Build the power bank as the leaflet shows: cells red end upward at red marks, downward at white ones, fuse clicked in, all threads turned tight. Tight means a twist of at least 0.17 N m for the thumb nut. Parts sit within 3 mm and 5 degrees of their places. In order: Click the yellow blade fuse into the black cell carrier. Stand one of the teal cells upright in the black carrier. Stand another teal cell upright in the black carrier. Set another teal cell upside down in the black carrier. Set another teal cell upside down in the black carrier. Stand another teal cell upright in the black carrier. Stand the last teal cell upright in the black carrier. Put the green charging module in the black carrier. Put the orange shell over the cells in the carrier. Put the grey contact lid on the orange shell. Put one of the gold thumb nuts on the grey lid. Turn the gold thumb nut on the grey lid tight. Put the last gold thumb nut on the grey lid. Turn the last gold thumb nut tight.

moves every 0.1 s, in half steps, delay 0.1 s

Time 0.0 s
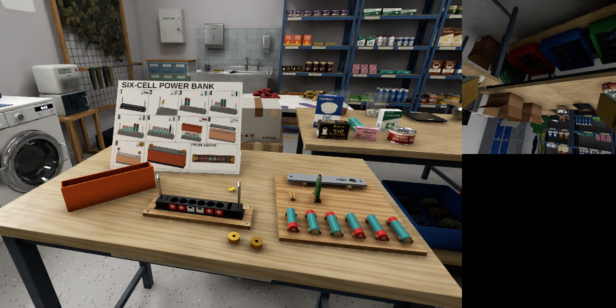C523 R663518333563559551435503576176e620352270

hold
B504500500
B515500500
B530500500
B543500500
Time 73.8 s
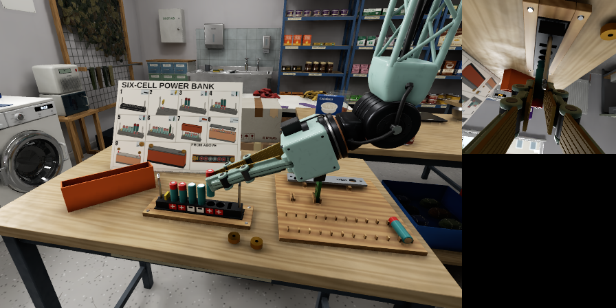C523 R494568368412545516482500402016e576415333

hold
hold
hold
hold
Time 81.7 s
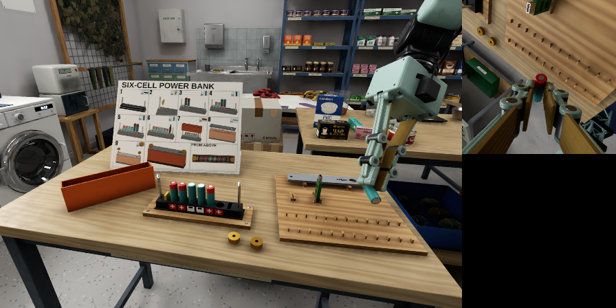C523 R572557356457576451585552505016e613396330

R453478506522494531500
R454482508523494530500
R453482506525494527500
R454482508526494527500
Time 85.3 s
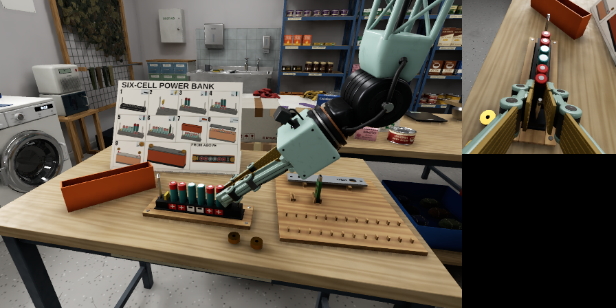C523 R500574366427567514518500598016e573404326

hold
R500502500499500498512
hold
hold
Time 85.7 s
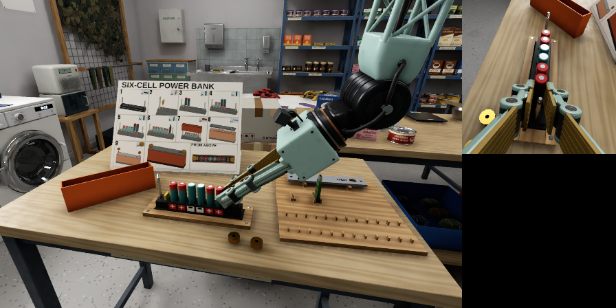C523 R500575366427567514518500598016e573404326

hold
hold
hold
hold
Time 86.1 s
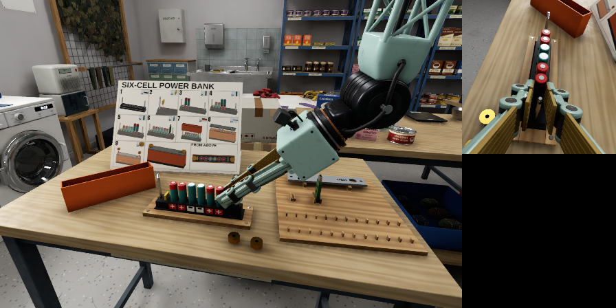C523 R500575366427567514518500598028e572404326

hold
hold
hold
R524474496500500500511
R549448493
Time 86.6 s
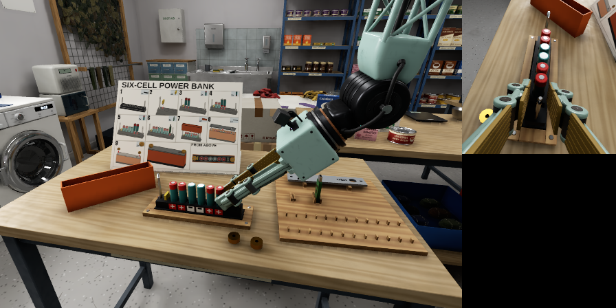C523 R500575366427567514518500598028e574402325

R566432495
R570434500500500500500
R580442505500500500500
R590450508500500500500
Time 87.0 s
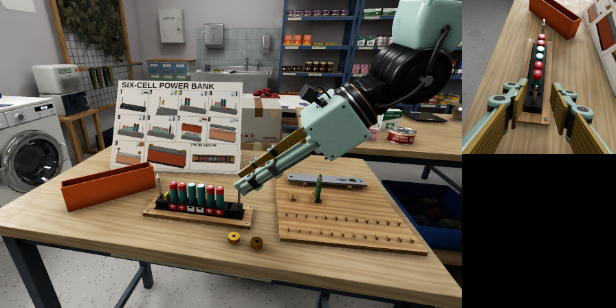C523 R513562365427567515519499598039e584392321

R593464516499500498500
R595474517499498498500
R600484519499498498500
R601492521499498496500
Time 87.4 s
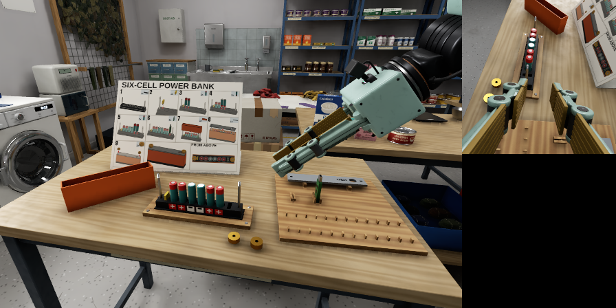C523 R533553368428567516520498598039e600384319

R599502522499498496500
R596512525499498496500
R594528530498500494500
R583540530498500494500
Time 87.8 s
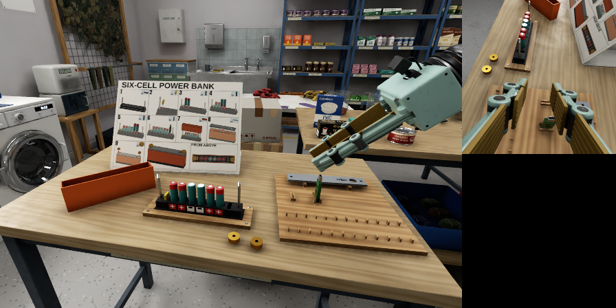C523 R558554373429569515519498598040e620385322

R545560524496498495500
R509570520497496497500
R493548511499496496500
hold
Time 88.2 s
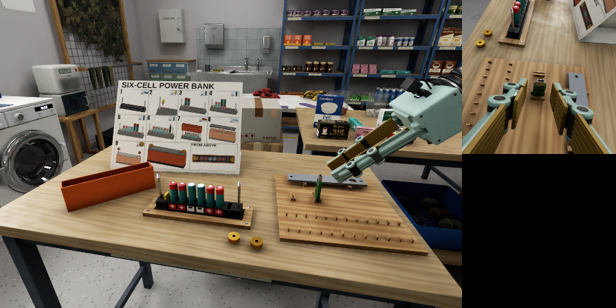C523 R566565378430570511516501599039e625394329

hold
hold
hold
hold
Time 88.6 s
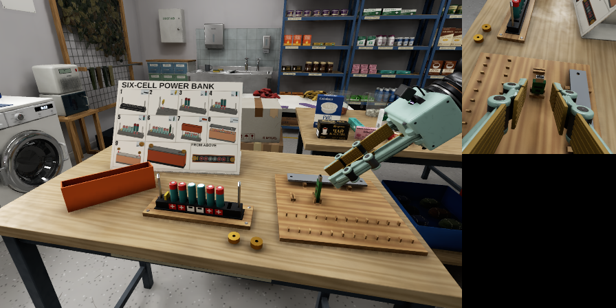C523 R566567378431571511516500599040e624395330

R480522503
R462540505
R460542506
R473526503
